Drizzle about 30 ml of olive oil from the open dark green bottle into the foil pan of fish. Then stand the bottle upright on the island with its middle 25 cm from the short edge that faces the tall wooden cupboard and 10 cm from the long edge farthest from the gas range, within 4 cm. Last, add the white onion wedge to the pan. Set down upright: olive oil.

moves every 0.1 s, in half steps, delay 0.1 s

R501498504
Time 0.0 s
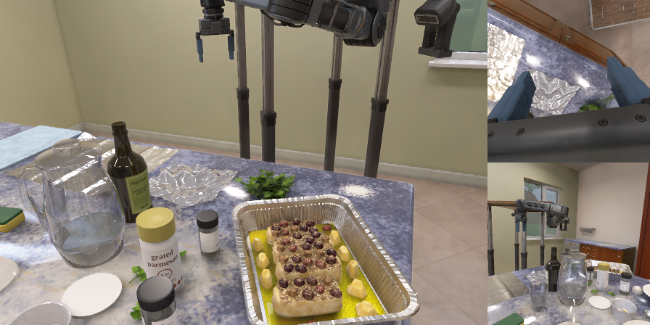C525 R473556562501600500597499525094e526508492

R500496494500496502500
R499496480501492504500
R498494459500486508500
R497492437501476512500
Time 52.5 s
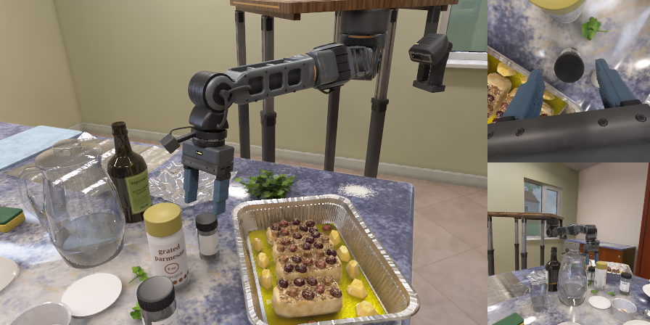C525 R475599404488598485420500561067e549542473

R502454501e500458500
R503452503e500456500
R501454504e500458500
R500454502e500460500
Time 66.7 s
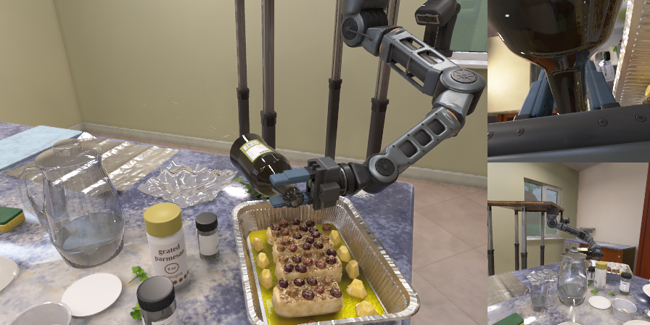C525 R509593403403500474499600505041e631565473

hold
hold
hold
hold
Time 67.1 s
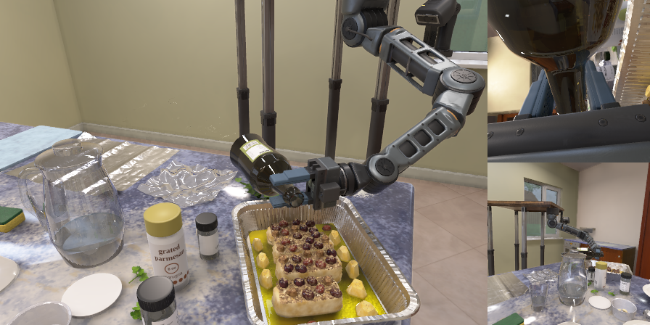C525 R509593403403500474499600505041e631565473

hold
hold
hold
hold
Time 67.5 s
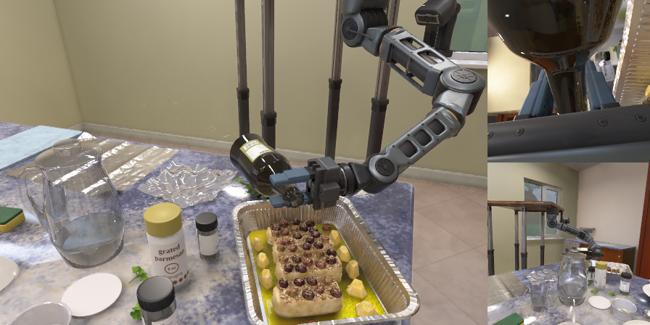C525 R509593403403500474499600505041e631565473

hold
hold
hold
hold
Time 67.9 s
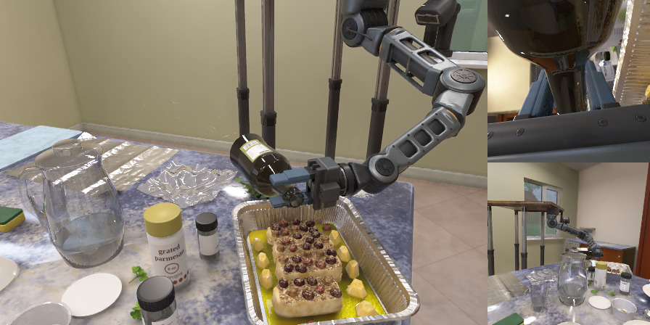C525 R509593403403500474499600505041e631565473

hold
R500494502509500504500
R500494502514500505500
R499494502514500505500
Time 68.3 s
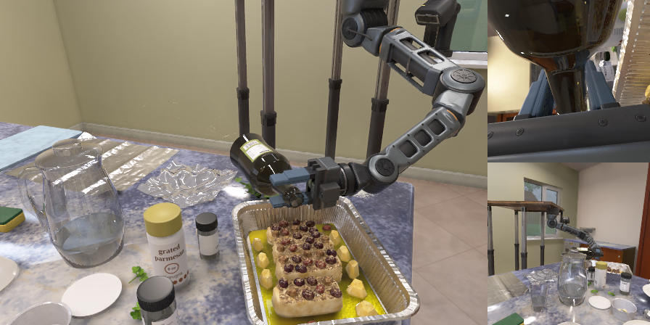C525 R509593403403500474498600508041e631564473

R499494502513500503500
hold
hold
R500496502505500503500
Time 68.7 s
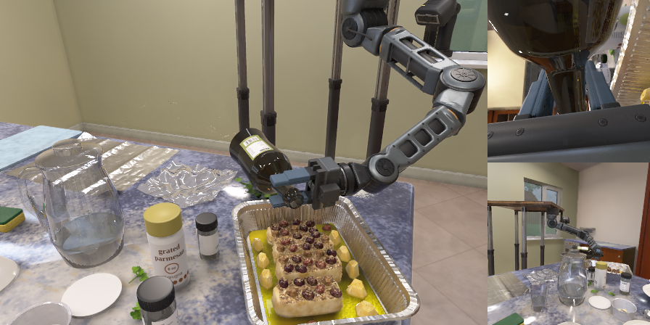C525 R509593403403501474497599513041e631564473

hold
hold
hold
hold
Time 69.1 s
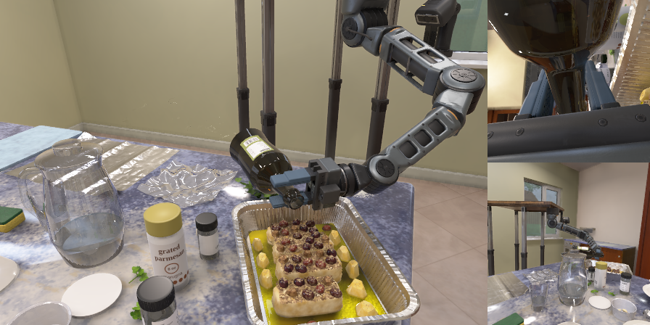C525 R509593403403500474497599513041e631564473

hold
hold
hold
hold
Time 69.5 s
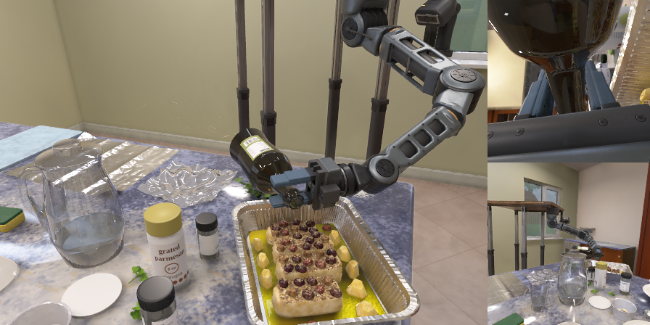C525 R509593403403500474497599513041e631564473

hold
hold
hold
hold
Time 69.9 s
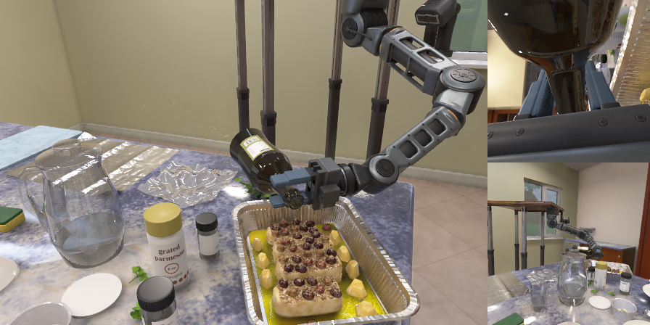C525 R509593403403500474497599513041e631564473

hold
hold
hold
hold
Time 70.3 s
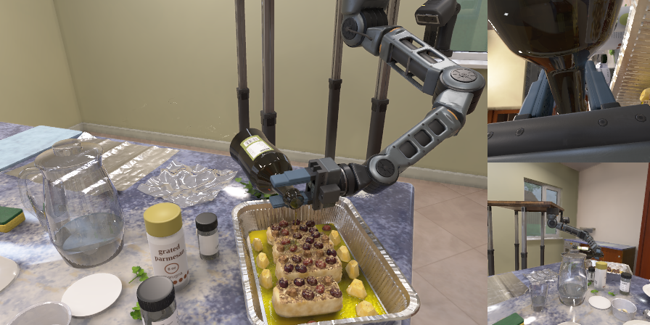C525 R509593403403500474497599513041e631564473

hold
hold
R499494504507500502500
hold
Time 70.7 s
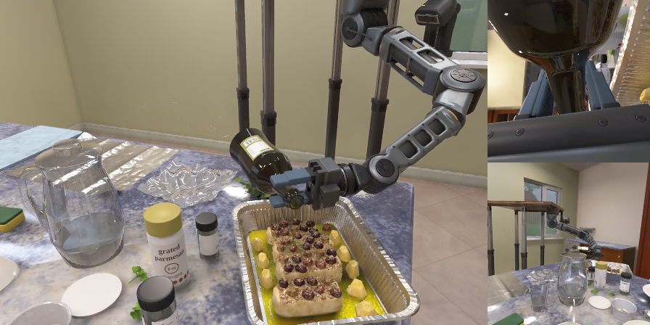C525 R509593403403500474497599514041e631564473

R500494502507500502500
hold
hold
hold
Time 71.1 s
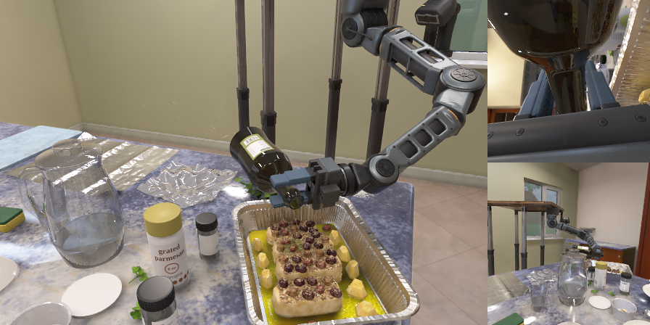C525 R509593403403500474496599515041e631564473

hold
hold
hold
hold
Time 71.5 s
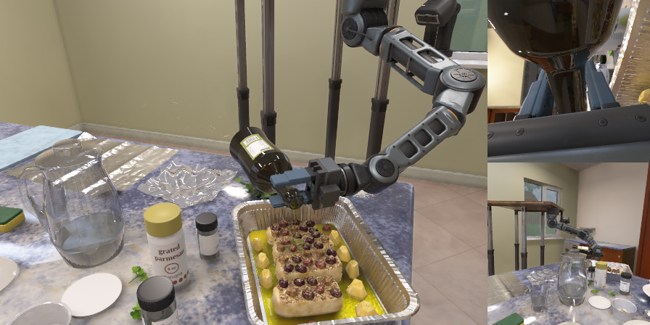C525 R509593403403500474496599515041e631564473

hold
hold
hold
hold
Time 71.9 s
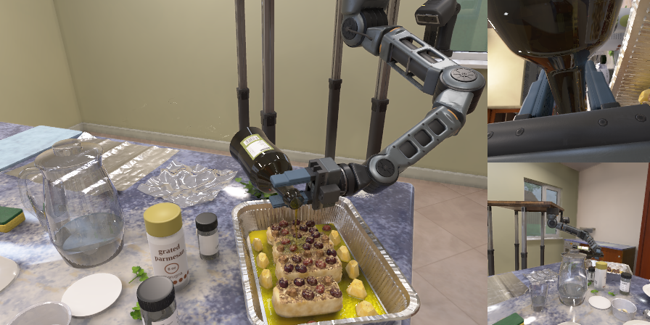C525 R509593403403500474496599515041e631564473

hold
hold
hold
hold
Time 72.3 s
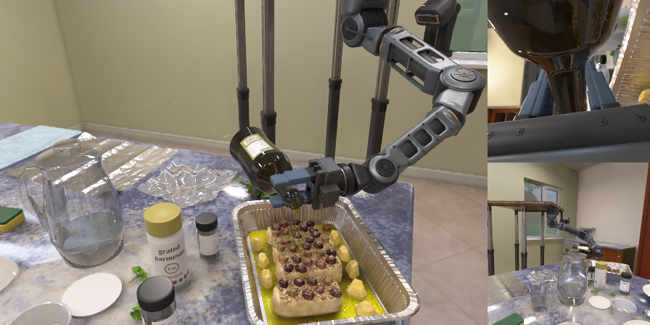C525 R509593403403500474496599515041e631564473

hold
hold
hold
hold
